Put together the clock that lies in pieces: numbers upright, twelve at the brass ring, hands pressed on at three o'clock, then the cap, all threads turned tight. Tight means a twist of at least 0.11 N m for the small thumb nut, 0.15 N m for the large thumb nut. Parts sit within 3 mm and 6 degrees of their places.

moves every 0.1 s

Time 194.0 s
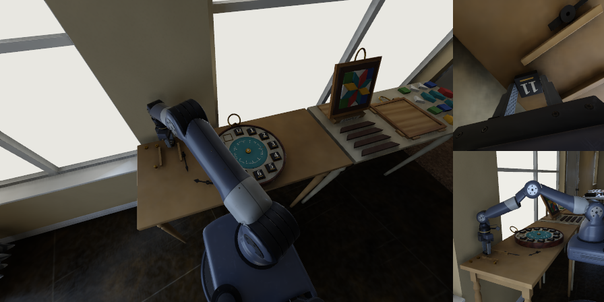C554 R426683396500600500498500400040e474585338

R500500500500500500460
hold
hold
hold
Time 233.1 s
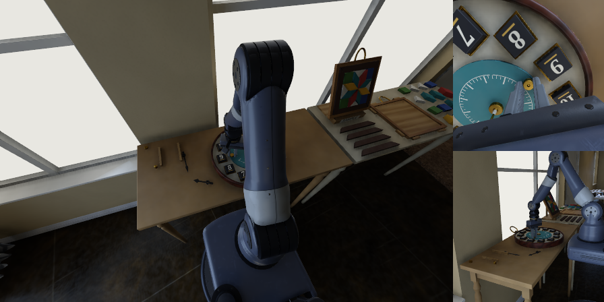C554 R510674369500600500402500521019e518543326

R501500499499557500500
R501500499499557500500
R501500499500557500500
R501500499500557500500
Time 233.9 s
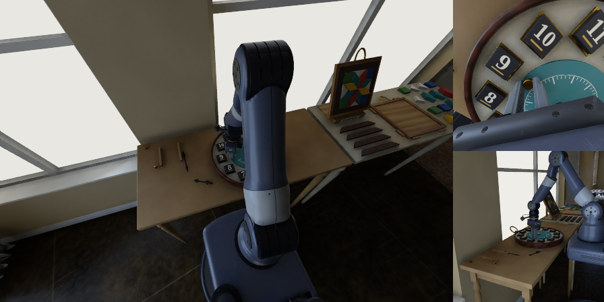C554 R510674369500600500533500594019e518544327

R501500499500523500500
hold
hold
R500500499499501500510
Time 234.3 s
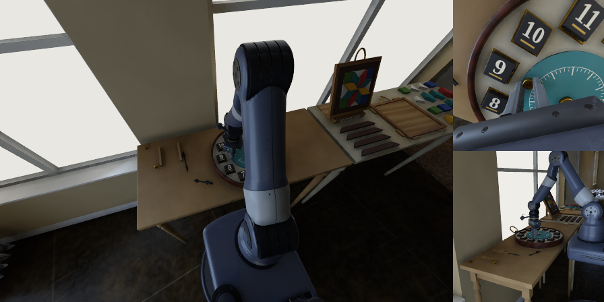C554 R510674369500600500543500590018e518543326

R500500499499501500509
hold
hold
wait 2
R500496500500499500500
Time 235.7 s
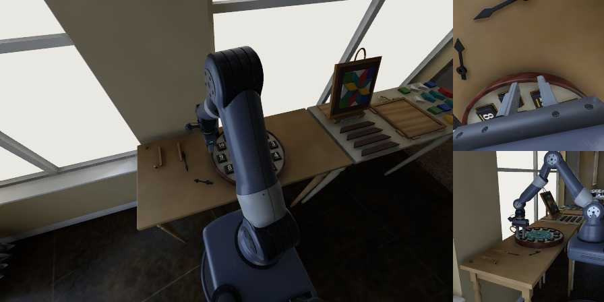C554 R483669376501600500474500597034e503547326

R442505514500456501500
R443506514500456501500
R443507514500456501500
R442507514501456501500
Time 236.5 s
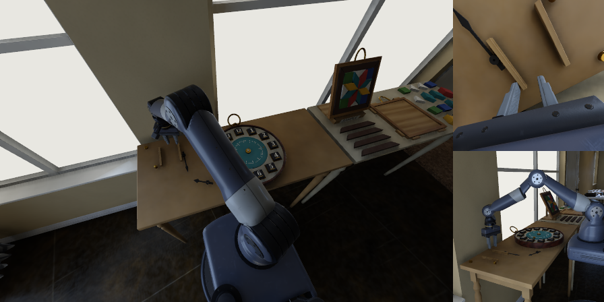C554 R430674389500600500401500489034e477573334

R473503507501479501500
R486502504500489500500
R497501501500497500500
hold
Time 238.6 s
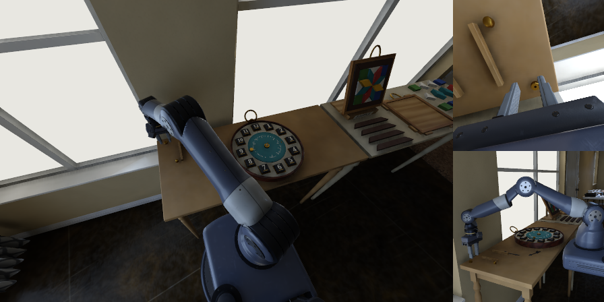C554 R421674389501600500404501470034e473578332

hold
hold
hold
hold
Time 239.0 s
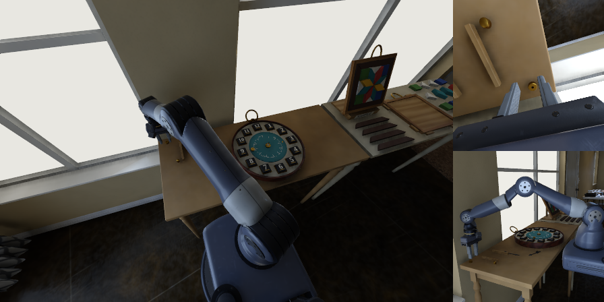C554 R419675393500600500405500470034e470579336

R498501506
R497502512
R496503514
R496502512
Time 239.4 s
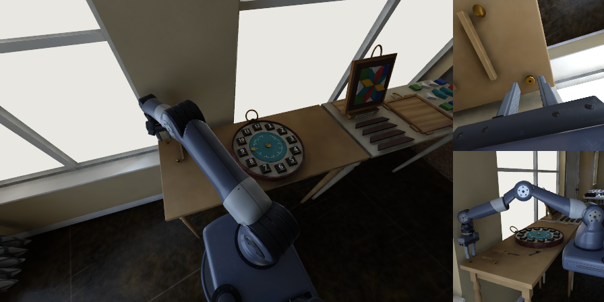C554 R417675398500600500405500470034e469585338

R497501508
hold
hold
hold
R501506499
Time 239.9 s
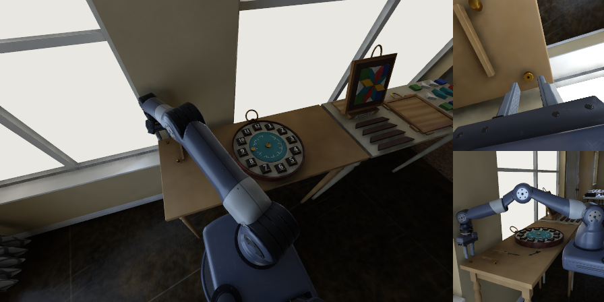C554 R417676399500600500405500470034e469587339

R501512499
R501515499
R500515500
R500513500
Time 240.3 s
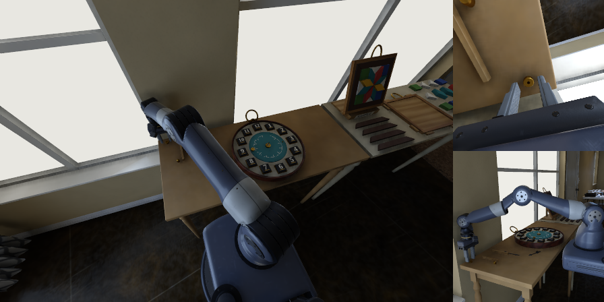C554 R417682399500600500405500470034e468590340

R500511499
R501506499
R501502500
hold
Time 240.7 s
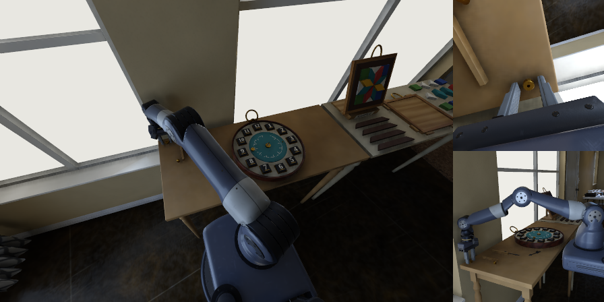C554 R417684399500600500405500470034e468592340

R500500500500500500466
hold
hold
hold
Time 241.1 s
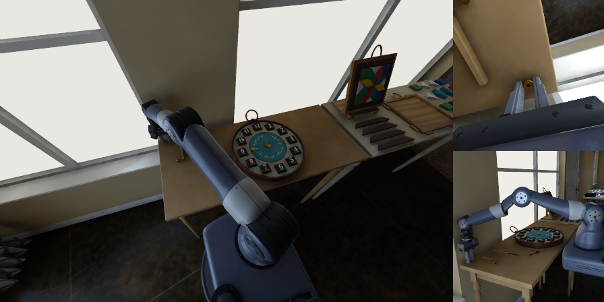C554 R417684399500600500405500470019e468592340

hold
hold
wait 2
R502496499
R506490498500498501500
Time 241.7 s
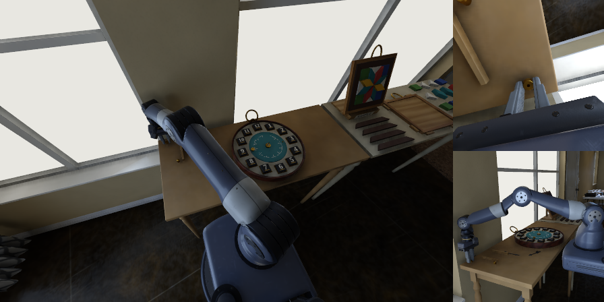C554 R417682399500600500405500469019e468591340

R519484496500493501500
R533483494500488500500
R546485494500483500500
R556489495500478499500
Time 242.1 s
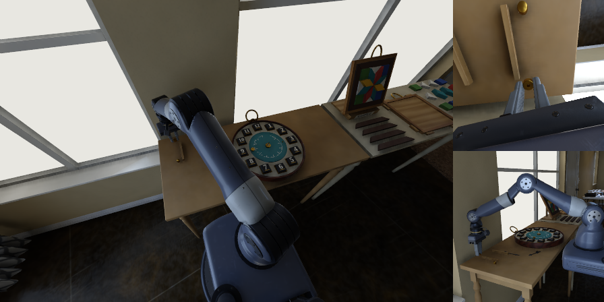C554 R433676397499600500414499450019e476576339

R560492497500476499500
R561493498500476500500
R560494498500476500500
R560494498500475499500
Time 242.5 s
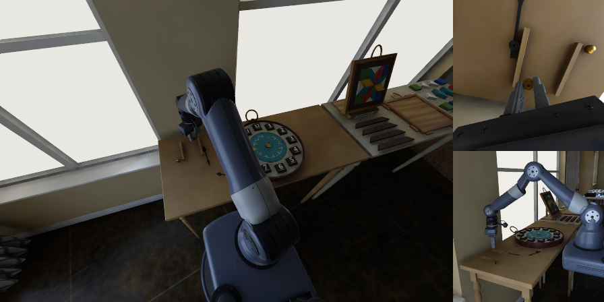C554 R460673396499600500438500422019e490562338

R560494499500475499500
R560494499500476500500
R561494498500476500500
R559495498501476499500
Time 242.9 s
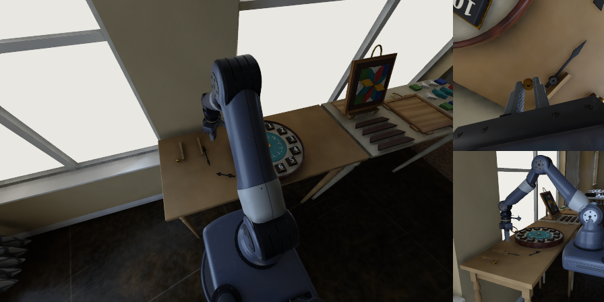C554 R486670395499600500470500404019e504554337

R559495499501475499500
R560494499500475499500
R560494498500476500500
R560494498500475500500
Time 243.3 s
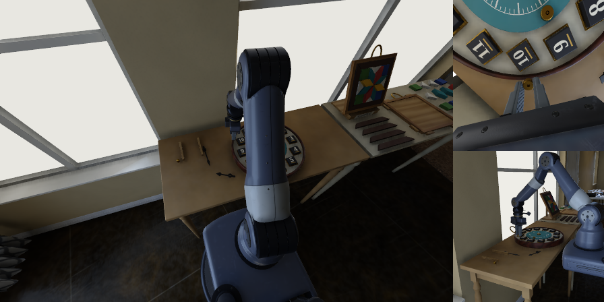C554 R512667394499600500507500400019e517549335

R560495498500475499500
R560495498500475499500
R561494499500475499500
R560495499501475500500
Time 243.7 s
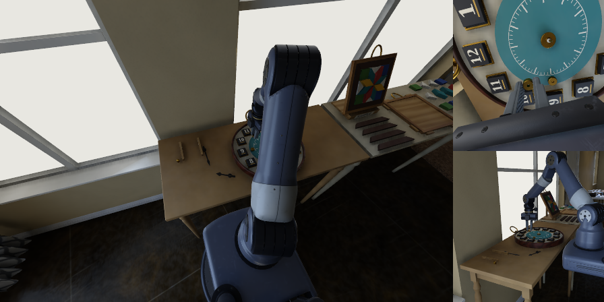C554 R538664394500600500544500410019e531547334

R559498499501476500500
R558502498500476499500
R557509498500476499500
R553516499500478499500
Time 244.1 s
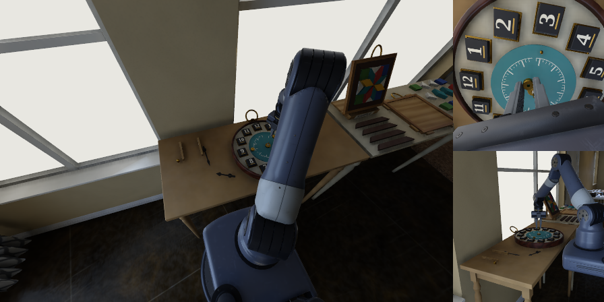C554 R563666393499600500572500431019e543549334

R541516499501483499500
R528512499501488500500
R514506500500494500500
hold
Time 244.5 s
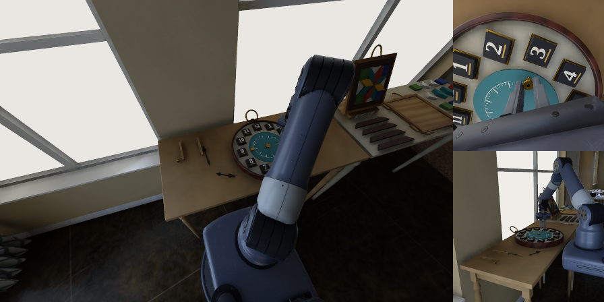C554 R574670393499600500582500442019e551553336

hold
hold
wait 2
R499501499
hold
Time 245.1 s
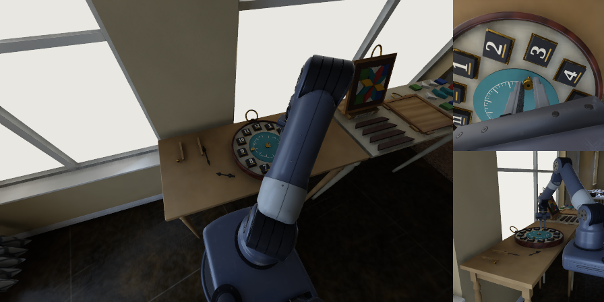C554 R573670393500600500582500442019e551553336

hold
hold
R500505499
R501510499
R501511500
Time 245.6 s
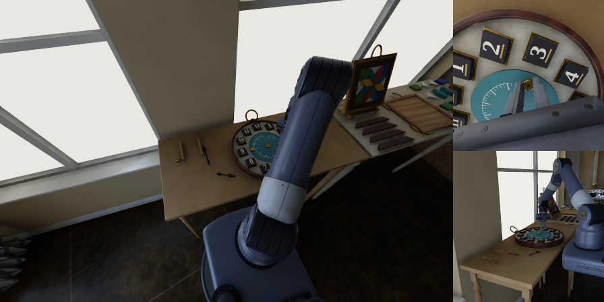C554 R573673393500600499582500442019e551554337

R501508500
R500505499
hold
hold
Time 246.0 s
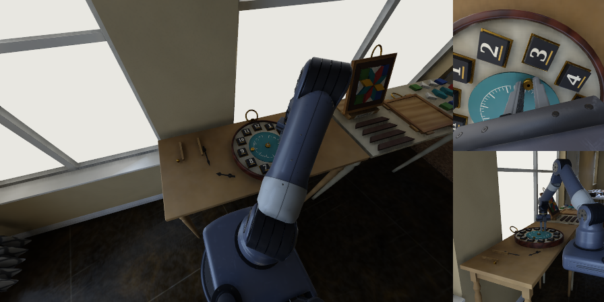C554 R574674393500600500582500442019e551556338

R499501500500525500500
R499501500500549500500
R499501499500558500500
R499501499500559500500
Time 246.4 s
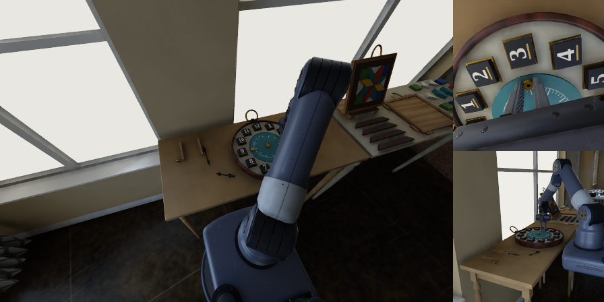C554 R574674393500600500526500403019e551555338

R499501499499559500500
R499501499499559501500
R499501499500559501500
R499501499500560501500
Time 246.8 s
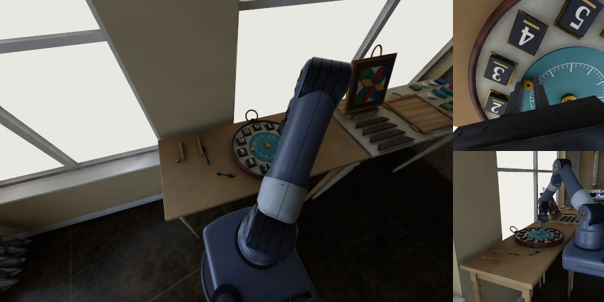C554 R574674393500600501440501420019e551555338

R499501499499560501500
R499501499499559501500
R499501499499559501500
R499501499499559501500
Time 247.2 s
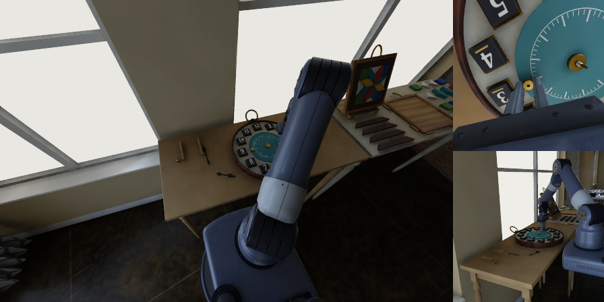C554 R574674393501600500401501485019e551555338

R499501499500559501500
R499501499500559501500
R499501499500559501500
R499501499500559501500
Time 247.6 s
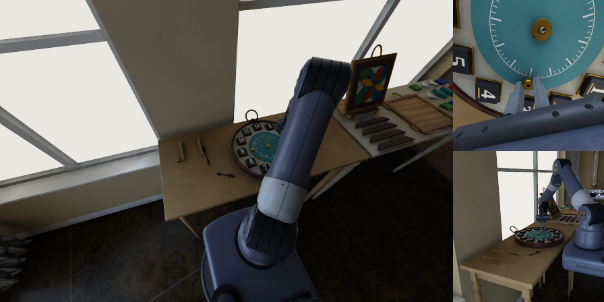C554 R574674393501600500435500576019e551555338

R499501499500559501500
R499501499500559501500
R499501499500559501500
R499501499500560501500
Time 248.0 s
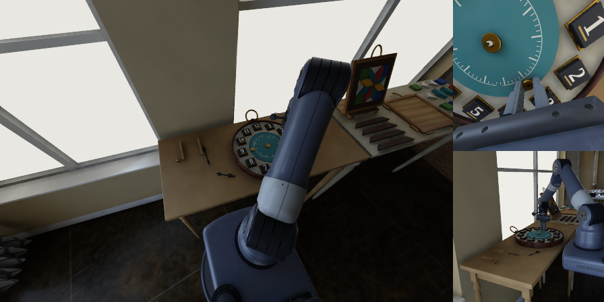C554 R574674393501600500507500600019e551555338

R499501499500560501500
R499501499500560501500
R499501499500560501500
R499501499500560501500
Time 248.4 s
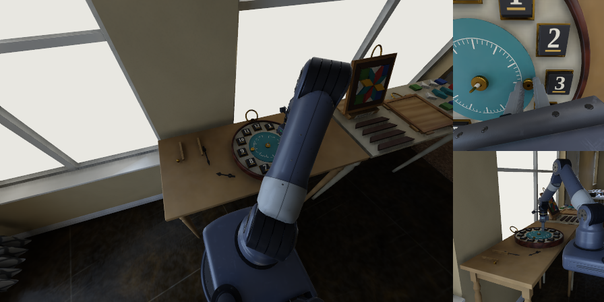C554 R574674393500600500588500547019e551555338

R499501499500560501500
R499501500499555501500
R499500500499535500500
R499500500500512500500
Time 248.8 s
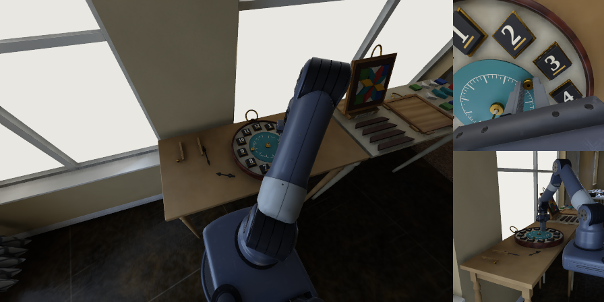C554 R574674393500600500599500485019e551556338

hold
hold
R499501500500499500510
R499501500500499500508
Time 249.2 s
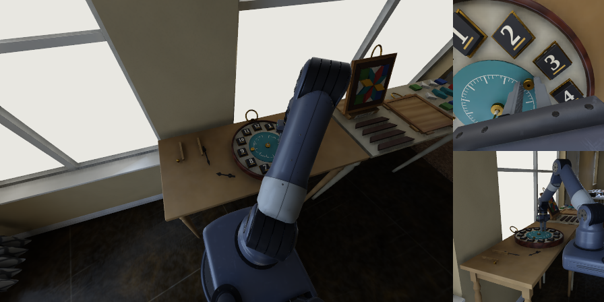C554 R573674393500600500599499485027e551556338

hold
R500500499
R500500499500488500500
R500501500500466500500
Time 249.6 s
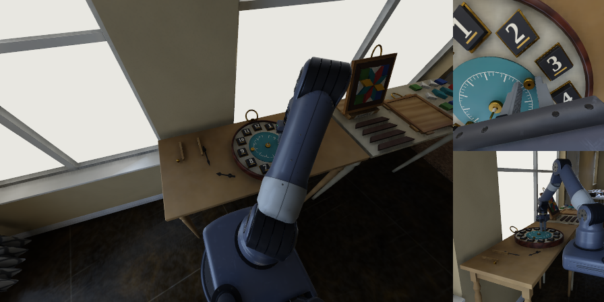C554 R573674393500600500600500499027e551555338

R500501500500450500500
R500501500501445500500
R500501499501444500500
R500501499500445500500
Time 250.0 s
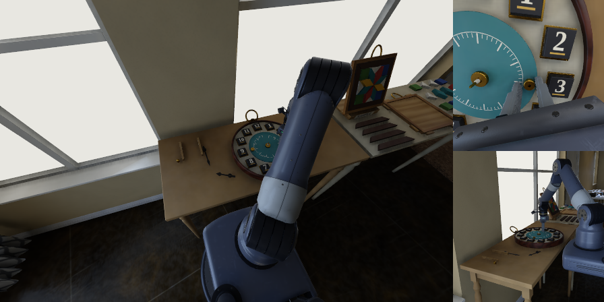C554 R573674393500600500569500573027e551555338

R500500500500445500500
R500500500500445500500
R500501500500445500500
R500501500500445500500
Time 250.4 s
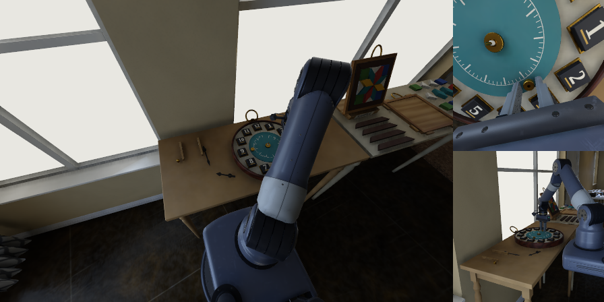C554 R573674393500600500493500600027e551555338

R500501500500445500500
R500501499501445500500
R500501499501444500500
R500500500500445500500
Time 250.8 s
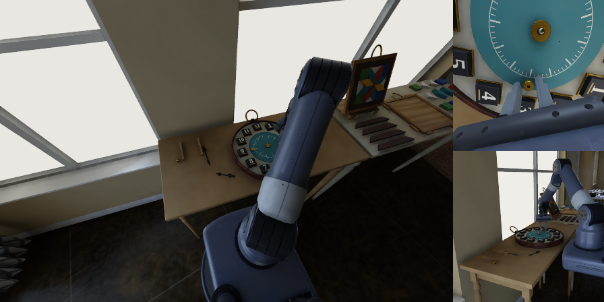C554 R573674393500600500421500561027e551555338

R500501500500445500500
R500501499500445500500
R500501499500445499500
R500501500501445499500
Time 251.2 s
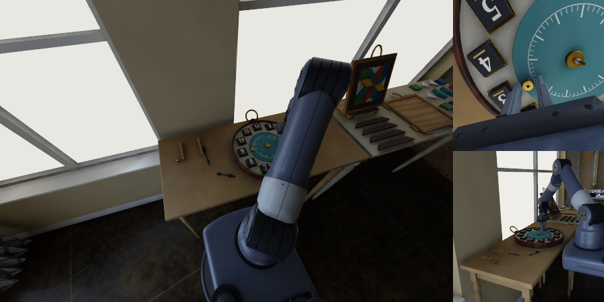C554 R573674393500600500401500483027e551555338

R500501500501445500500
R500500500500445500500
R500500500500444500500
R500501500500445500500
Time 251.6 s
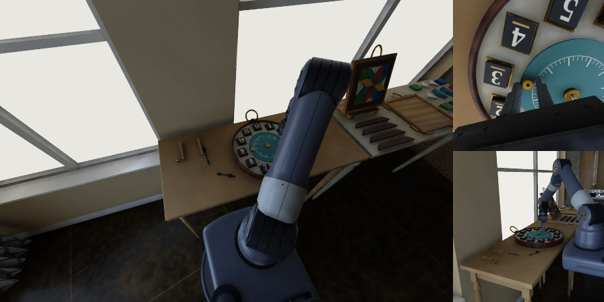C554 R574674393500600500446500416027e551555338

R500501499500446500500
R500501499501444500500
R500501500501444500500
R500501500501445499500
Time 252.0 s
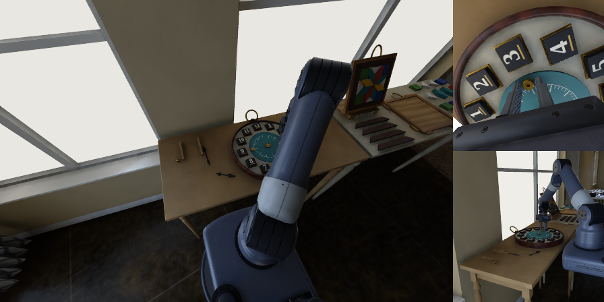C554 R574674393500600500527500404027e552556338

R500501500500445499500
R500500499500445500500
R500501499500457500473
R500501500500480500500
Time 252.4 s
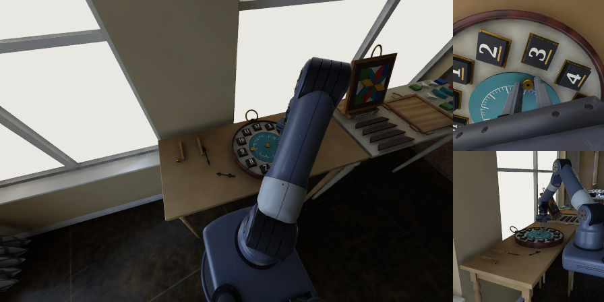C554 R574674393500600500582500443020e551555338

hold
hold
R500501500501514500500
R500501500500537500500
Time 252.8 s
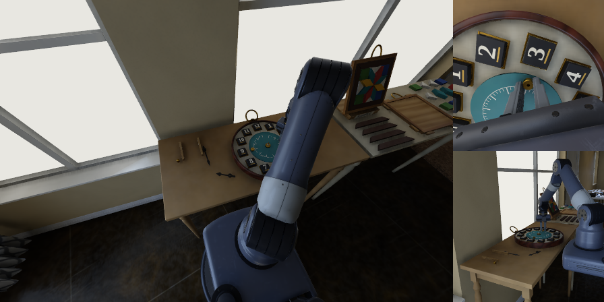C554 R574674393500600500573500431019e551555338

R500501500500553500500
R500501500500558500500
R500501500500559500500
R500501500500559500500
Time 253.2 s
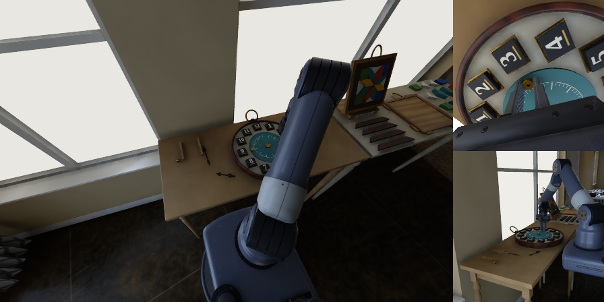C554 R574674393500600500494500400019e551555338

R500501499500560501500
R500501499500560501500
R500501499499559500500
R500500499499560500500
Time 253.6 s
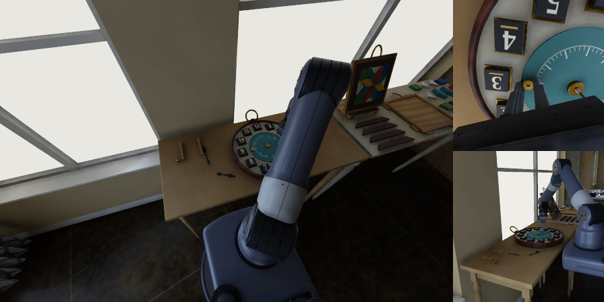C554 R574674393500600500418501443019e551555338

R500500499499560501500
R499500499499559501500
R499500498499559501500
R499500498500560501500
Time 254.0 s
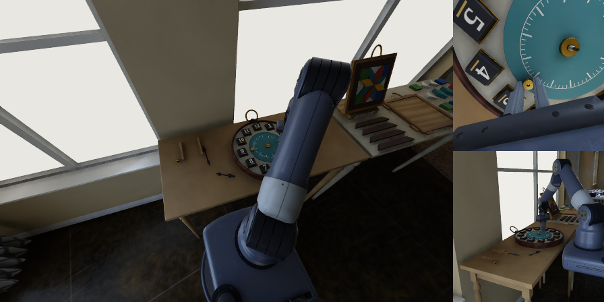C554 R574674393501600500404500529019e551555338

R499500498500559501500
R499500498499559501500
R499500499499559501500
R498500499500559501500
